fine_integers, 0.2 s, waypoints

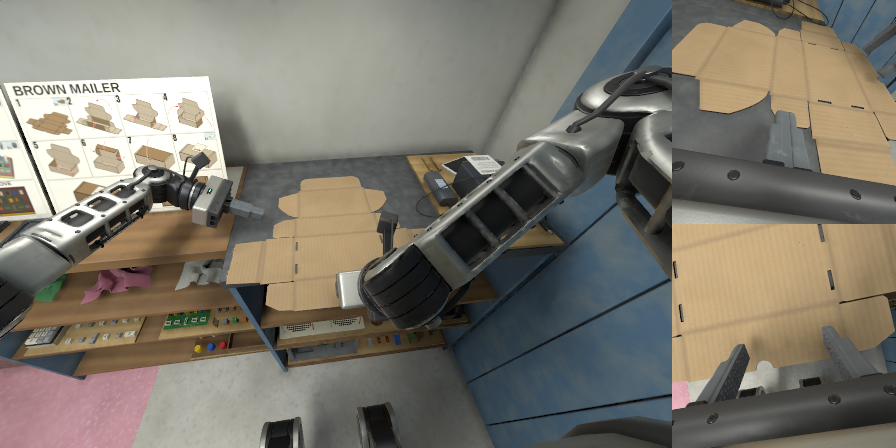R 326 -90 852, 49 0 -87, 0 -100 0, 80. L 533 117 863, -8 -90 -42, -100 9 0, 0. Base. Camera 120 -10 1235, 69 -9 -72, -13 -99 0
32567,-8970,85230,30355,4,7981,8036,53296,11707,86298,14345,-15794,9195,0,0,0,0

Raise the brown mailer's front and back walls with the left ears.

32055,-8204,82926,30375,-32,8088,8036,53294,11702,86308,14355,-15799,9195,0,-2,-1,-1
